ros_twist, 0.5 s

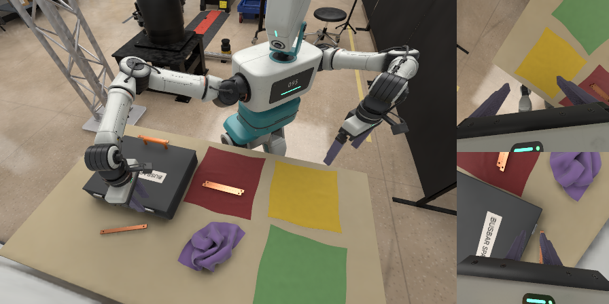R 208 -666 132, 0 1 -100, 85 -53 0, 38. L 441 -7 217, 0 0 -100, 0 -100 0, 128. Base. Camera 612 -551 780, -53 30 -79, 51 86 -2

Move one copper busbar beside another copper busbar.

right_twist: {linear: {x: -0.013, y: -0.193, z: -0.048}, angular: {x: 0.00, y: 0.01, z: 0.23}}
right_gripper: {position: 0.038}
left_twist: {linear: {x: 0.000, y: 0.000, z: 0.000}, angular: {x: 0.00, y: 0.00, z: 0.00}}
left_gripper: {position: 0.128}
cmd_vel: {linear: {x: 0.000, y: 0.000}, angular: {z: 0.000}}
